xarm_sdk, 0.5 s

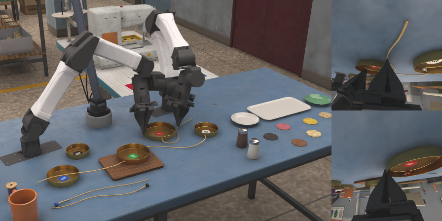R 188 78 18, 56 -24 -79, 36 93 -3, 2. L 214 223 16, 17 -47 -87, 94 34 0, 0. Camera 1367 -749 782, -71 56 -43, 61 79 1
right.set_servo_cartesian([188.1, 78.2, 18.0, -177.8, 37.6, 160.5])
right.set_gripper_position(25)
left.set_servo_cartesian([214.3, 222.9, 16.1, -180.0, 29.9, 110.0])
left.set_gripper_position(0)

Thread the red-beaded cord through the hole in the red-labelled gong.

right.set_servo_cartesian([197.7, 63.8, 18.0, -179.1, 37.5, 173.4])
right.set_gripper_position(0)
left.set_servo_cartesian([219.4, 242.1, 16.6, -180.2, 29.3, 105.4])
